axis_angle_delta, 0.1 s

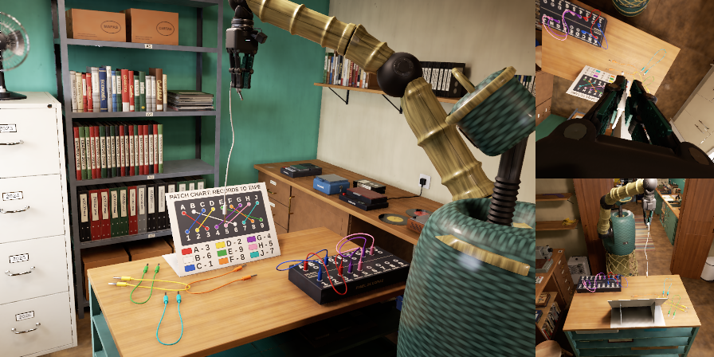R 800 -25 1504, -1 0 -100, 22 98 0, 12. Camera -149 907 1575, 64 -72 -26, -74 -67 5

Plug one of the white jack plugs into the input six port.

position: 0.0 -1.1 -0.2; rotation: 0.00 0.01 1.00 1.0; gripper: 0.0
